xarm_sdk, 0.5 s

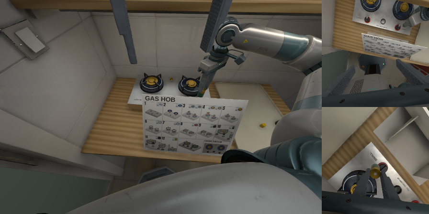R 469 -354 187, 0 0 -100, -33 94 0, 32. L 310 -95 495, 0 -1 -100, 0 -100 1, 128. Base. Camera 126 -23 585, 58 -16 -80, -27 -96 0
right.set_servo_cartesian([469.2, -353.5, 187.2, -179.8, -0.3, -160.8])
right.set_gripper_position(212)
left.set_servo_cartesian([309.6, -95.0, 495.0, 179.7, 0.3, 0.0])
left.set_gripper_position(850)
base.move(0.0, 0.0, 0.0)

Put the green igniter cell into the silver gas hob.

right.set_servo_cartesian([523.9, -223.7, 164.0, -180.2, 0.2, -149.2])
right.set_gripper_position(124)
left.set_servo_cartesian([309.7, -95.1, 495.0, 179.7, 0.2, 0.0])
base.move(-0.1, -0.1, 0.0)
